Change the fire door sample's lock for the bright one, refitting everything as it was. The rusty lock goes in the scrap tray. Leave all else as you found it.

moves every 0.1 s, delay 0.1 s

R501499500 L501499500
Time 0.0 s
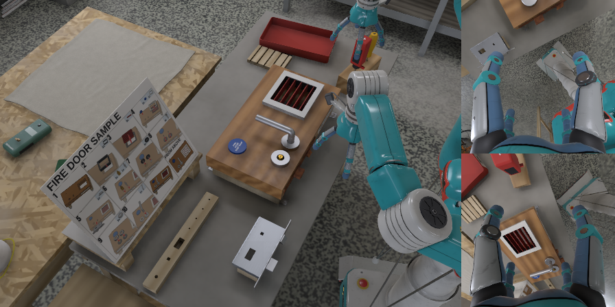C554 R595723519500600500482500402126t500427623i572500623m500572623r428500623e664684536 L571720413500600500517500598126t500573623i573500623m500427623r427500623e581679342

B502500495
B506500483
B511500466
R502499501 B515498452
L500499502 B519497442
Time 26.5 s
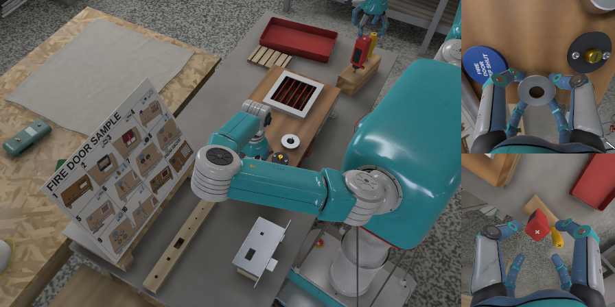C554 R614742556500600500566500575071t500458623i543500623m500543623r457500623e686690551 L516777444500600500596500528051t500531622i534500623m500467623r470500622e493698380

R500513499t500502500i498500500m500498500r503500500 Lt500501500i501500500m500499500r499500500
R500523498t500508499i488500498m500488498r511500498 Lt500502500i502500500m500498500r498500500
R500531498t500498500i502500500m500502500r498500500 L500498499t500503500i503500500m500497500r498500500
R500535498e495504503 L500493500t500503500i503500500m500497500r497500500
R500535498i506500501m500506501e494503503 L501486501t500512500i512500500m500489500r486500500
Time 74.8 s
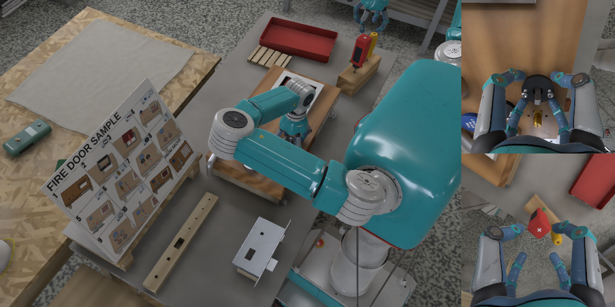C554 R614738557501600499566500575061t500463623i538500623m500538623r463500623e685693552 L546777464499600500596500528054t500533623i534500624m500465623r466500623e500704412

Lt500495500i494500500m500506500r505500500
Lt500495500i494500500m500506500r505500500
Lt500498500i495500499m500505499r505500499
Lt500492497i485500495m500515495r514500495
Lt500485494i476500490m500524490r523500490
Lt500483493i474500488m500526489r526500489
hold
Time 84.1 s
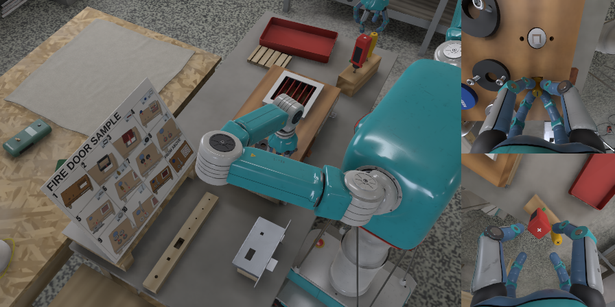C554 R614738557501600499566500575061t500463623i538500623m500538623r463500623e685693552 L537777448500600500596500527014t500514624i516500624m500487624r489500624e494703393

Lt500493497i489500496m500509496r508500496
Lt500489494i482500492m500517492r514500491
Lt500489494i482500491m500517492r514500491
Lt500488493i480500489m500518490r516500489
Lt500489494m500517490r516500490
Lr515500490
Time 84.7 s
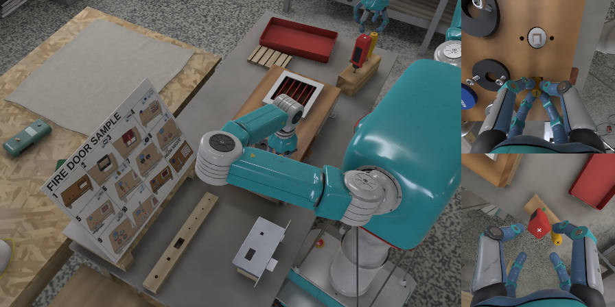C554 R614738557501600499566500575061t500463623i538500623m500538623r463500623e685693552 L537777448500600500596500527010t500512623i515500624m500489623r491500622e494703393

L501497500
L501491500
L500484500
L500478500
L501473499t500488494i479500488m500518490
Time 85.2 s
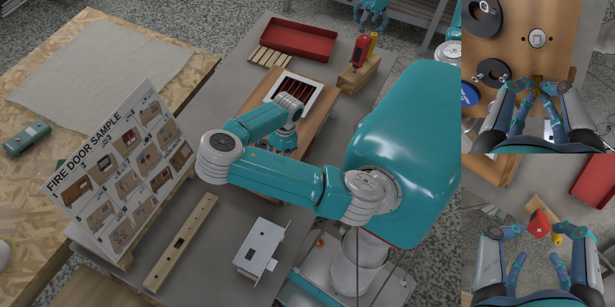C554 R614738557501600499566500575061t500463623i538500623m500538623r463500623e685693552 L537772448500600500596500527010t500512623i515500624m500489623r491500622e494699393

L501470500t500487493i476500486m500520488r518500489
L499469498t500485491i474500484m500523485r520500487
L489469491i473500483r521500486
L478472483
L468483475t500485491m500523484
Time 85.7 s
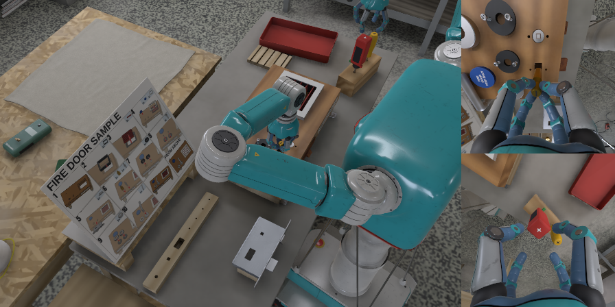C554 R614738557501600499566500575061t500463623i538500623m500538623r463500623e685693552 L532756444500600500596500527009t500511623i515500623m500489623r491500622e495691383

L461495470e499499450
L458501467e502503450
L458503467e505504453
L459505467
L460508468
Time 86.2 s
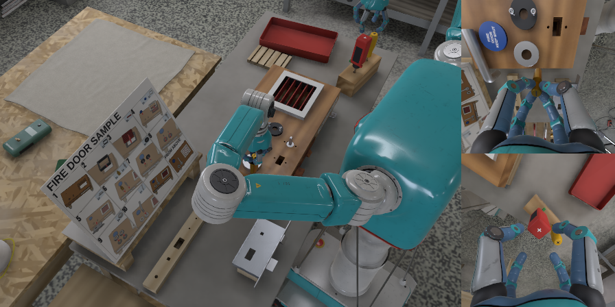C554 R614738557501600499566500575061t500463623i538500623m500538623r463500623e685693552 L512756429500600500596500527009t500511623i515500623m500489622r491500622e496693357

L460511468
L461514468r520501487
L462516468
L462517469
L462518469
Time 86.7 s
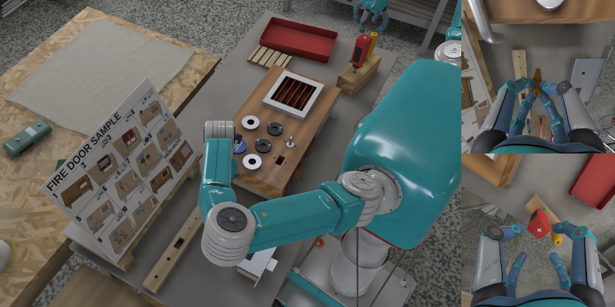C554 R614738557501600499566500575061t500463623i538500623m500538623r463500623e685693552 L488765410500600500596499527009t500511623i515500623m500489622r491500622e501697341

L462519468
L463518468e505504490
L464518469e503503494
L466519472
L472521477i473501482r519501488
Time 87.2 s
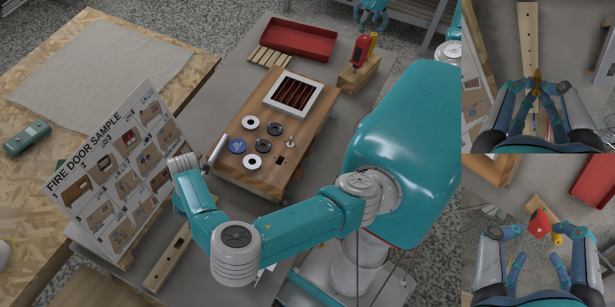C554 R614738557501600499566500575061t500463623i538500623m500538623r463500623e685693552 L467777394500600500596499527009t500511623i515500623m500489622r491500622e503700335

L483520486
L494516494
L500508498
hold
hold
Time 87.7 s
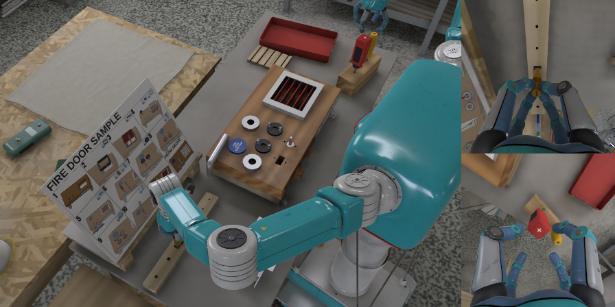C554 R614738557501600499566500575061t500463623i538500623m500538623r463500623e685693552 L462784390500600500596500527009t500511623i515500623m500489622r491500622e502703336

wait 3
Li472501481m499524484r519501488
hold
L500498500
Li472501481m499524484r518501488
Li472501481m499524484r518501488
L501499499501500501500i472501481m499524484r518501488
L501501498502500501500i472501481m499524484r518501489
L500502498503500501500i472501481m499524484r518501489
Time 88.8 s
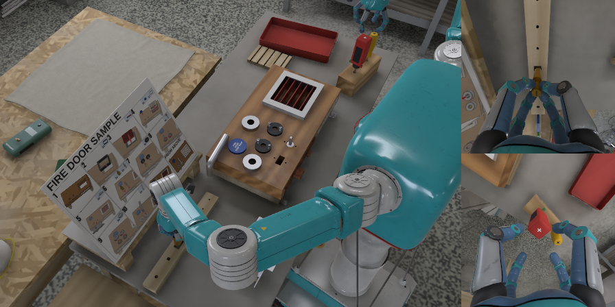C554 R614738557501600499566500575061t500463623i538500623m500538623r463500623e685693552 L462785390499600501596500527009t500511623i515500623m500489622r491500622e502703335

L500501498503500501500i472501481m499524484r518501489
Li472501481m499524484r518501489
L501499499i472501481m499524484r518501489
L501501500i472501481m499524484r518501489
L500504500i472501481m499524484r518502489
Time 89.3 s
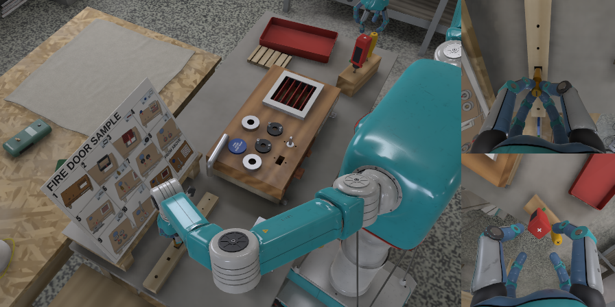C554 R614738557501600499566500575061t500463623i538500623m500538623r463500623e685693552 L462786390499600504596500527009t500511623i515500623m500489622r491500622e503704334

L500504500i472501481m499524484r518502489
L501504499i472501481m499524484r518502489
L501506499i472501481m499524484r518502489
L501507500i472502481m499524484r518502489
L500507500i472502480m499524483r518502489
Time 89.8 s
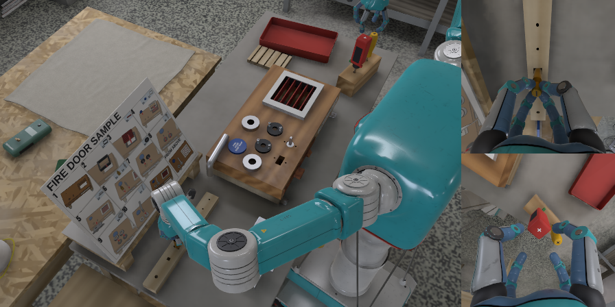C554 R614738557501600499566500575061t500463623i538500623m500538623r463500623e685693552 L462790390499600504596500527009t500511623i515500623m500489622r491500622e502705335

L500506500i472502480m499524483r518502489
L501503499i472502480m499524483r518502489
L501500499i472502480m499524483r518502489
Li472502480m499524483r518502489
Li472502480m499524483r518502489
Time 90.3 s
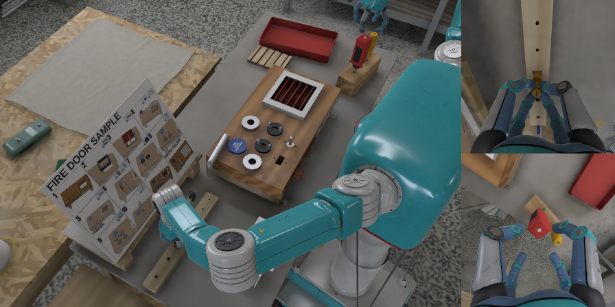C554 R614738557501600499566500575061t500463623i538500623m500538623r463500623e685693552 L462793390499600504596500527009t500512623i514500623m500489622r491500622e502706336

Li472502480m499524483r518502489
Li472502480m499524483r518502489
Lt500489494i478501487m499519489r513502493
Lt500496498i492501496m500507497r505501498
Lt500501500i501500500m500499500r499500500
Lt500502500i502500500m500498500r498500500
Lt500503500i503500500m500497500r497500500
Lt500504499i503500499m500496499r496500499
Lt500509500i509500500m500490500r488500500
Li506500500
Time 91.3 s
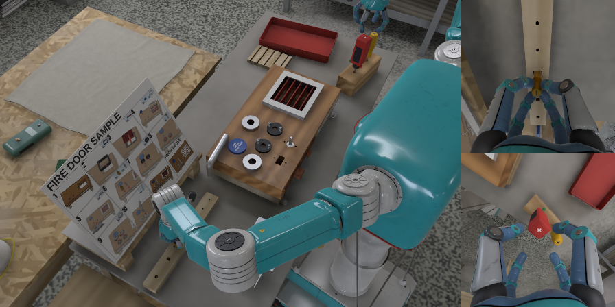C554 R614738557501600499566500575061t500463623i538500623m500538623r463500623e685693552 L462792390499600504596500527021t500518623i520500623m500483622r486500622e502706335

Li504500500
hold
L500498500t500501500
L500491500r499500500
L501482500
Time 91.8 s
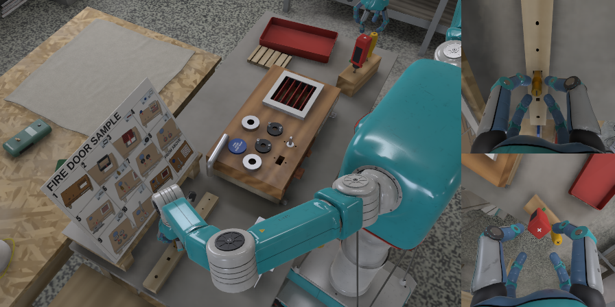C554 R614738557501600499566500575061t500463623i538500623m500538623r463500623e685693552 L462792390499600504596500527034t500523623i524500623m500477623r477500623e502706335

L503470501
L505462504
L513460510
L522464519
L531472526
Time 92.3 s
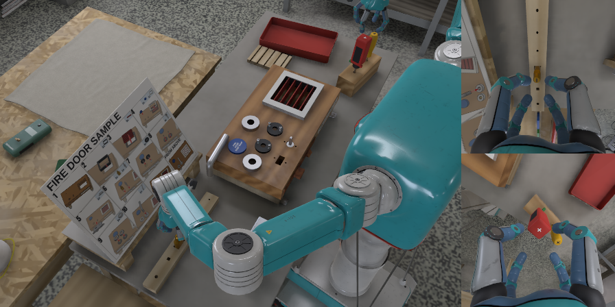C554 R614738557501600499566500575061t500463623i538500623m500538623r463500623e685693552 L468773394498600504596500527034t500523623i524500623m500476623r477500623e505700332

L538480531e497491508
L541485534
L542486535
L542487535
L541487535501498500500
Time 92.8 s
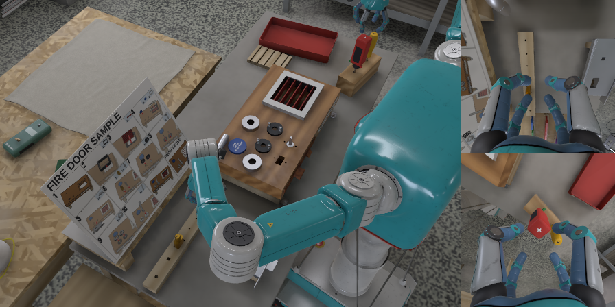C554 R614738557501600499566500575061t500463623i538500623m500538623r463500623e685693553 L490764412498600504596501527034t500523623i524500623m500476623r477500623e501697340

L541489535500496499500e487496531
L542491536500493499500e486496537
L542493537500490499500e487496543
L541496537500487499500
L539499536499484499500
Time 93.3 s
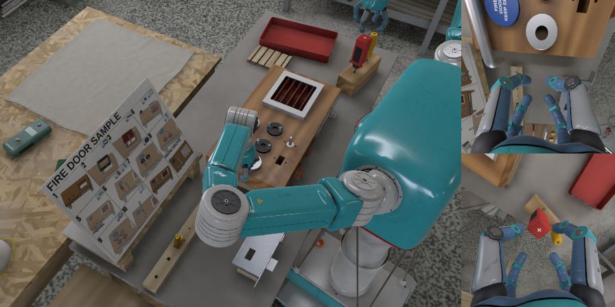C554 R614738557501600499566500575061t500463623i538500623m500538623r463500623e685693552 L510761430498600503592500539034t500523623i524500623m500476623r477500623e494695361

L538500535499481499500
L536501534500480499500
L534502533500481499500e503498550
L533503532499481499500
L533502532499480500500
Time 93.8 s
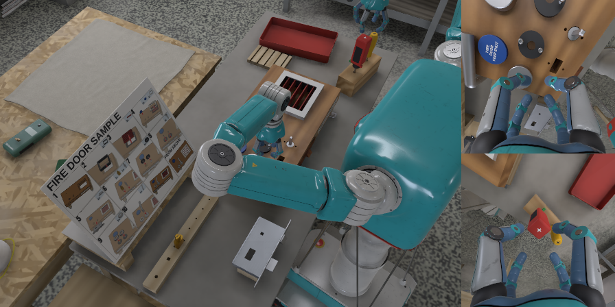C554 R614738557501600499566500575061t500463623i538500623m500538623r463500623e685693552 L530762449499600501574500567034t500523623i524500623m500476623r477500623e495694390

L532502530500481500500
L530502527500483499500
L522501520500488499500
L514500513500492500500
L507500506
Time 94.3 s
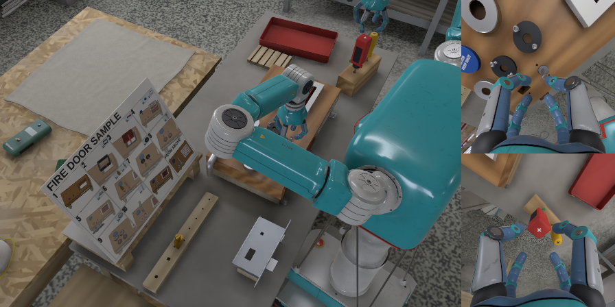C554 R614738557501600499566500575061t500463623i538500623m500538623r463500623e685693552 L545764463500600500550500587034t500523623i524500623m500476623r477500623e501695408

hold
hold
hold
L501498500
hold
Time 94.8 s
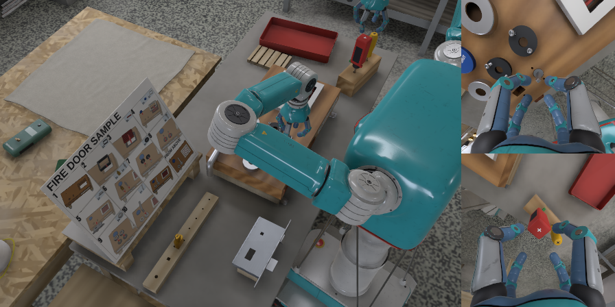C554 R614738557501600499566500575061t500463623i538500623m500538623r463500623e685693552 L546764464500600500549500587034t500523623i524500623m500476623r477500623e501695409

hold
hold
L500504499t500495500i495500500m500505500r505500500
L501510499
L501517499t500495500i495500500m500505500
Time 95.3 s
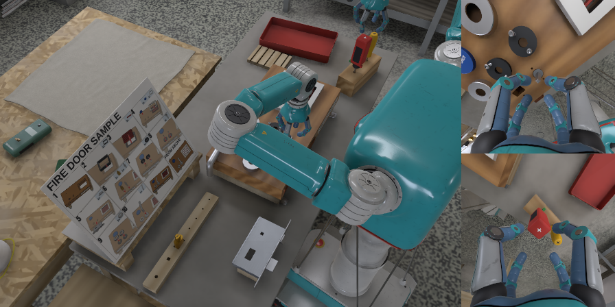C554 R614738557501600499566500575061t500463623i538500623m500538623r463500623e685693552 L546765464500600500549500587030t500521623i522500623m500478623r478500623e501696410

L501520499t500495500i494500500m500505500r505500500
L501518499t500495500i495500500m500505500r505500500
L501513500t500495500i494500500m500505500r505500500e501505504
L501506500t500495500i494500500m500505500r505500500
L500500499500499500500t500495500i494500500m500505500r505500500
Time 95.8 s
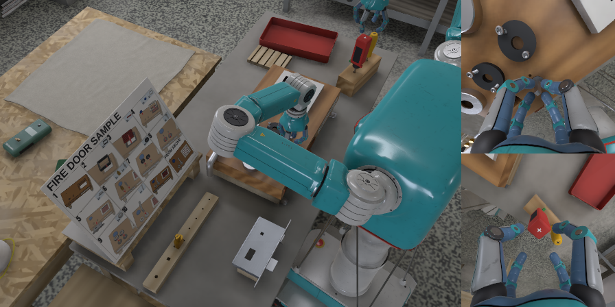C554 R614738557501600499566500575061t500463623i538500623m500538623r463500623e685693552 L546774464500600500549500587016t500514623i515500624m500485623r485500623e501701411

Lt500495500i494500500m500505500r505500500
Lt500495500i494500500m500506500r505500500
L501499500t500495500i494500500m500506500r506500500
Lt500500499i498500499m500501500r506500500
Lt500495497i492500495m500508496r507500496
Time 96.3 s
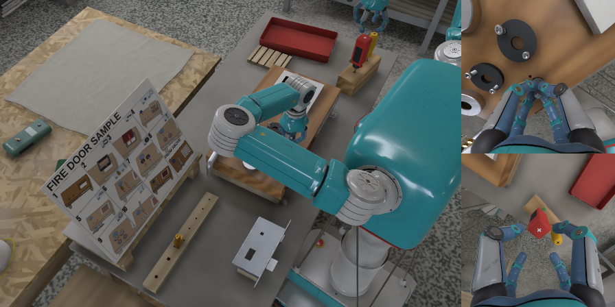C554 R614738557501600499566500575061t500463623i538500623m500538623r463500623e685693552 L546774464500600500548500588005t500509624i509500625m500490625r491500625e501701411

Lt500489493i482500489m500517489r515500490
Lt500484491i476500484m500522485r521500485
Lt500488493i481500488m500518489r517500489
hold
hold
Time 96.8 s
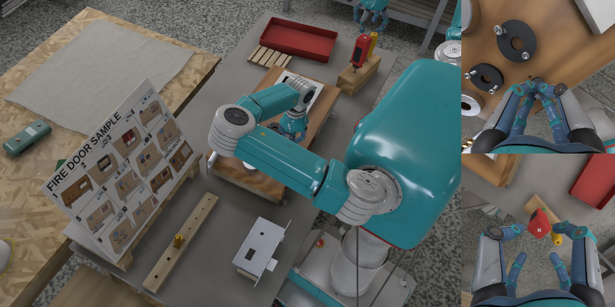C554 R614738557501600499566500575061t500463623i538500623m500538623r463500623e685693552 L546775464500600500548500588003t500507623i508500624m500491623r492500623e501701411

L501491500
L501482500
L500476499
L500473499
L501470500
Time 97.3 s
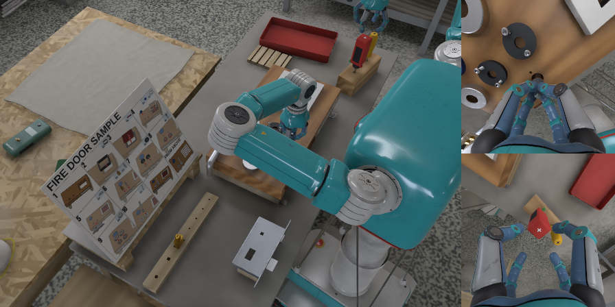C554 R614738557501600499566500575061t500463623i538500623m500538623r463500623e685693552 L546767464500600500548500588003t500507623i508500624m500491623r492500623e501696410

L498468498r517500489
L488470488
L477474476
L468485467
L463495463
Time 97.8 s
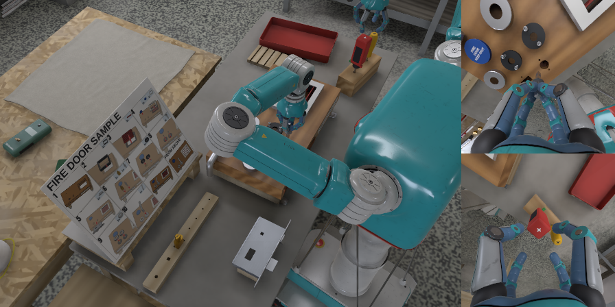C554 R614738557501600499566500575061t500463623i538500623m500538623r463500623e685693552 L539752457500600500548500587003t500507623i508500624m500491623r492500623e497689395

L461500462e491502447
L461500462e495501446
L461501461e499503447
L461502461
L461504461
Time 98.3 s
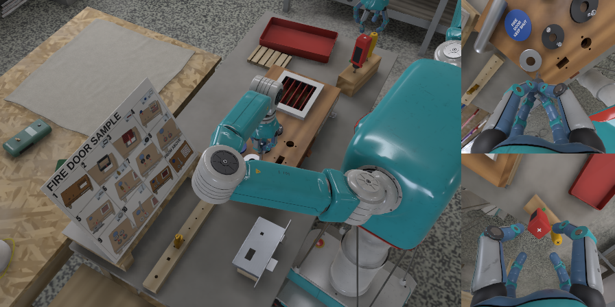C554 R614738557501600499566500575061t500463623i538500623m500538623r463500623e685693552 L515753434500600500548500588003t500507623i508500624m500491623r492500623e495691365

L461505462
L462508463
L463511463
L463513463
L463514463
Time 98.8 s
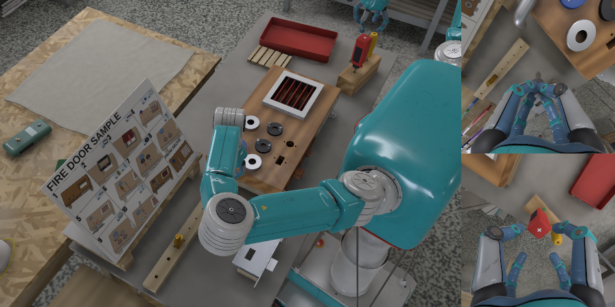C554 R614738557501600499566500575061t500463623i538500623m500538623r463500623e685693552 L496758416500600500548500587003t500507623i508500624m500491623r492500623e500695343

L463515463e512502477
L463516463
L463515463t500488493i481500488m501518488r518500488
L463515463t500489494i482500489m501517489r517500489
L463515464m501517489
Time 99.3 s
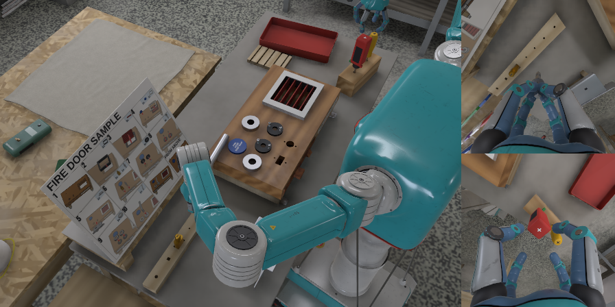C554 R614738557501600499566500575061t500463623i538500623m500538623r463500623e685693552 L473768394501600500548500587003t500507623i508500624m500491623r492500623e506697332

L464516464t500489493m501517489
L466517466t500488493i481501488m501518489r518501488
L471519471t500486491i479501485m501520486r520501486
L482519482499500501500t500485490i476501483m501523484r522501484
L493516493t500487491i479501485m501520486r520501486
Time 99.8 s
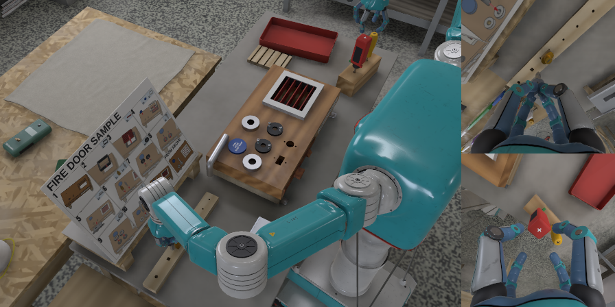C554 R614738557501600499566500575061t500463623i538500623m500538623r463500623e685693552 L456779378500600500548500588002t500507623i508500623m500492623r492500623e505701331

L499508498t500488493i481501488m501518489r518501488
Lt500489494i482501489m501517490r517501489
L501499500i482501489m501517490r517501489
Li482501489m501517489r517501489
hold
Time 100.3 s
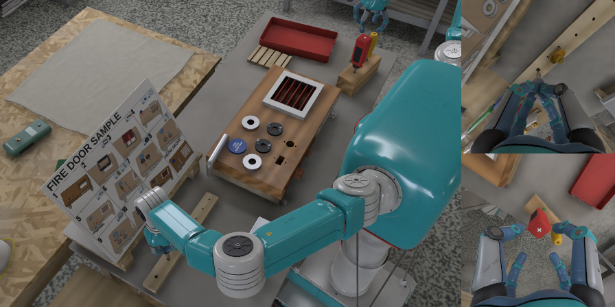C554 R614738557501600499566500575061t500463623i538500623m500538623r463500623e685693552 L456781378500600499548501588003t500507623i508500624m500491623r492500623e505702332

hold
hold
L500501500501500501500
L500504500
L500503500501500501500
hold
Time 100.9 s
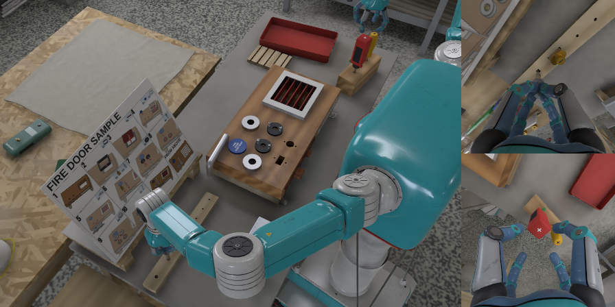C554 R614738557501600499566500575061t500463623i538500623m500538623r463500623e685693552 L455783378498600500548500588003t500507623i508500624m500491623r492500623e505703331

L501500500
L501502500
L501504500t500489493i482501489m501517490r517501489
L500505500
L500505499i482501489m501517490r517501489
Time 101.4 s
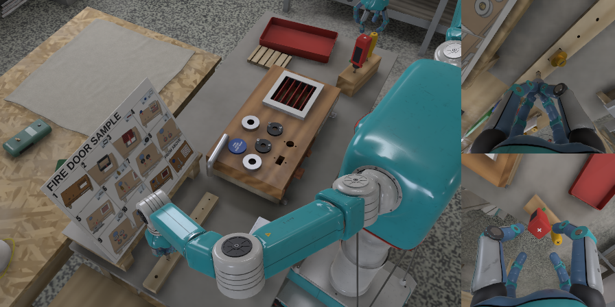C554 R614738557501600499566500575061t500463623i538500623m500538623r463500623e685693552 L455785379498600501548500588003t500507623i508500624m500491623r492500623e504703332

L501505499i482501489m501517489r517501489
L501505499i482501489m501517489r517501489
L500506500i482501489m501517490r517501489e497501504
L500507500i482501489m501517490r517501489e497501504
L500506500i482501489m501517490r517501489e497501504
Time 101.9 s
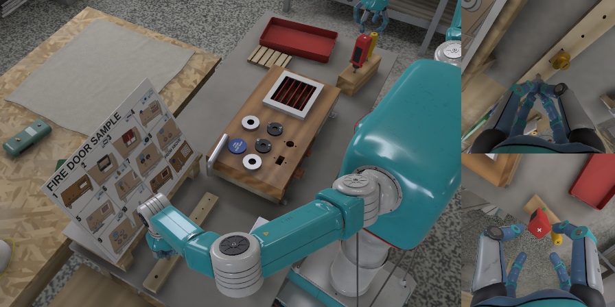C554 R614738557501600499566500575061t500463623i538500623m500538623r463500623e685693552 L455789379498600500548500588003t500507623i508500624m500491623r492500623e504704333

L501503499i482501489m501517490r517501489e499501501
Li482501489m501517490r517501489
Li482501489m501517490r517501489
Li482501489m501517490r517501489
Li482501488m501517489r517501489
Li482501488m502517489r517501489
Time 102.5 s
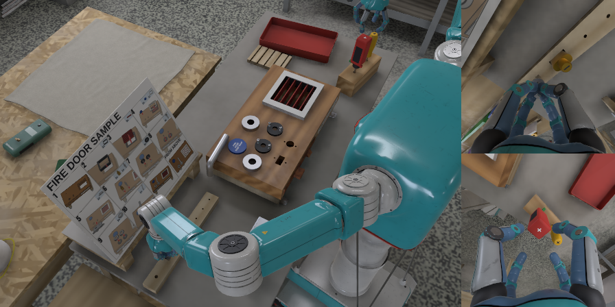C554 R614738557501600499566500575061t500463623i538500623m500538623r463500623e685693552 L455790378498600500548500588003t500507623i508500623m500491623r492500623e503704333

Lt500492495i486501492m501513492r513501492
Lt500497499i495500498m500505498r505500498
Lt500501500i501500500m500499500r499500500
Lt500502500i502500500m500498500r498500500
Lt500503499i503500499m500497499r497500499
Lt500504499i504500499m500496499r496500499
Lt500512500i513500499m500489500r488500500
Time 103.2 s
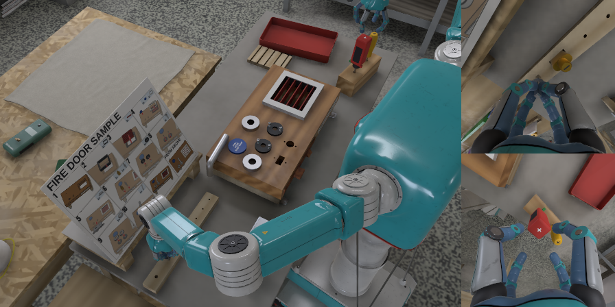C554 R614738557501600499566500575061t500463623i538500623m500538623r463500623e685693552 L455790378498600500548500588010t500511623i511500623m500488623r489500623e503704333

Lt500517501i518500500m500483501r483500501
hold
Lt500509500m500490500
hold
hold
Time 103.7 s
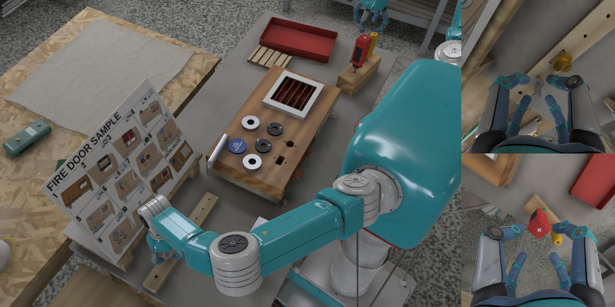C554 R614738557501600499566500575061t500463623i538500623m500538623r463500623e685693552 L455790378498600500548500588043t500528623i528500623m500472623r472500624e503704333

L500498500
L500492500
L501484500
L501474500
L501466499
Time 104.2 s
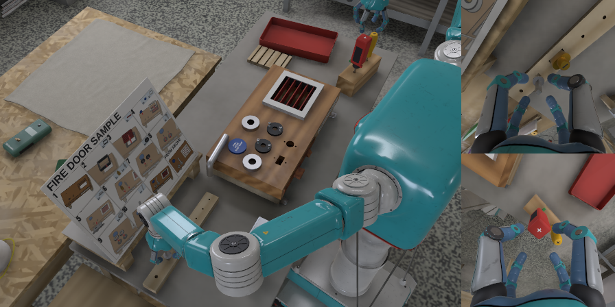C554 R614738557501600499566500575061t500463623i538500623m500538623r463500623e685693552 L456786378498600500548500587045t500529623i529500623m500471623r472500624e505702332

L503461498
L505459497
L507459496
L509462496
L508471496
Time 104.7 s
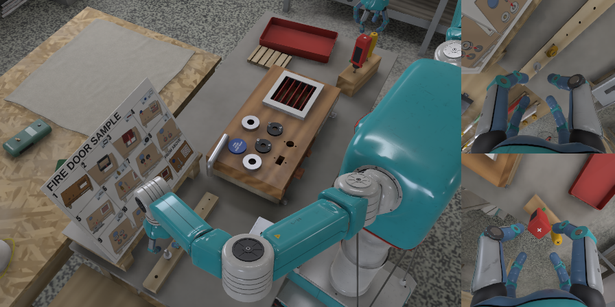C554 R614738557501600499566500575061t500463623i538500623m500538623r463500623e685693553 L458763377498600501548500588045t500529623i529500623m500471623r472500624e510696327

L506481497
L503490498
hold
hold
hold
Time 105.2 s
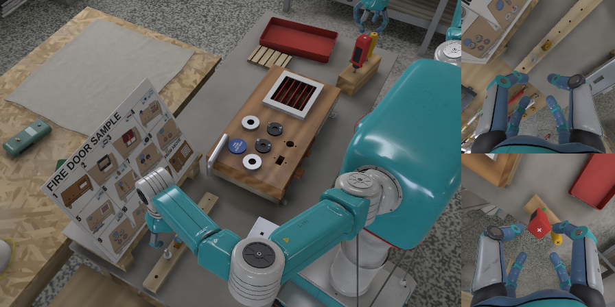C554 R614738557501600499566500575061t500463623i538500623m500538623r463500623e685693553 L460758376498600501548500587045t500529623i529500623m500471623r472500624e512695325

Rt500498501i503500501m500502501r496500501
Rt500489503i515500502m500510503r486500501
Rt500479503i533500499m500523503r464500498
Rt500470500i546500491m500530500r451500489
Rt500478498i544500485m500526497r456500485
Rt500484497i526500489r477500489
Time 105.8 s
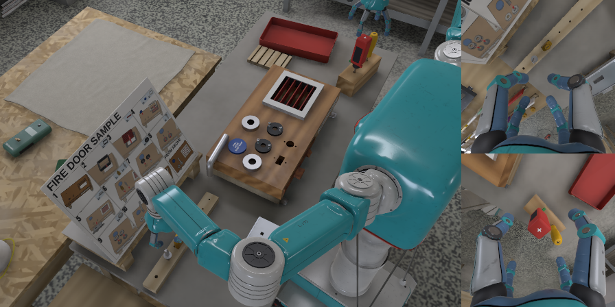C554 R614738557501600499566500575122t500432624i587500616m500568624r412500615e685693552 L460758376498600501548500588045t500529623i529500623m500471623r472500624e512695325

Ri514500490m500507498r490500493
Ri506500495r494500495
hold
B497500500
Ri501500499 B488500500
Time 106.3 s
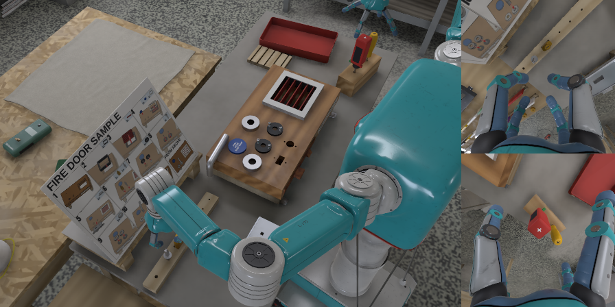C554 R615738556501600499566500575126t500427623i596500609m500573623r405500609e686693552 L460758376499600500548500587045t500529623i529500623m500471623r472500624e512695325

B475500500
B463500500
B454500501
B446500501
B440500501
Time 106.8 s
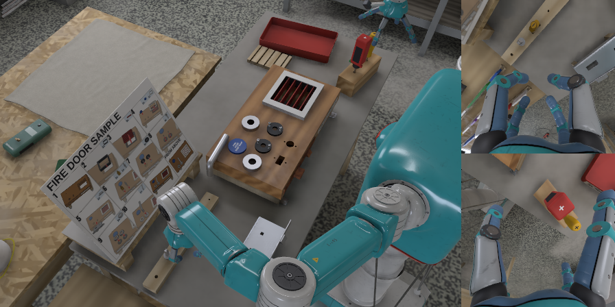C554 R631738543501600499566500575126t500427623i596500608m500573623r404500609e703693539 L477758363499600500548500587045t500529623i529500623m500471623r472500624e529695312

B438500501
B438500502
B442500502
B449500502
B459500502
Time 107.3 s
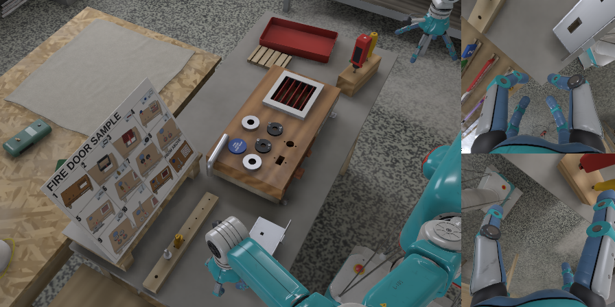C554 R658738522500600499566500575126t500427623i596500608m500573623r404500609e728693520 L504758342498600501548500588045t500529623i529500623m500471623r472500624e554695292

B471500502
B483500502
hold
hold
hold
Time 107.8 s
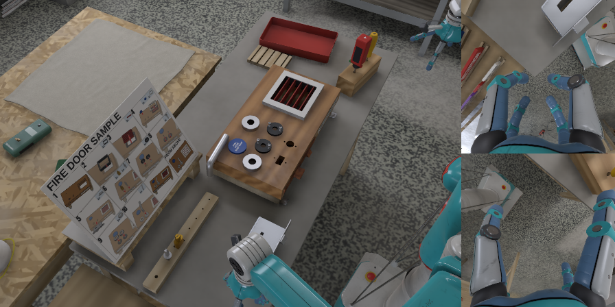C554 R662738519501600499566500575126t500427623i596500608m500573623r404500609e734693515 L509758338498600500548500588045t500529623i529500623m500471623r472500624e561695287

hold
hold
hold
hold
L503498503502502501500 B500500500
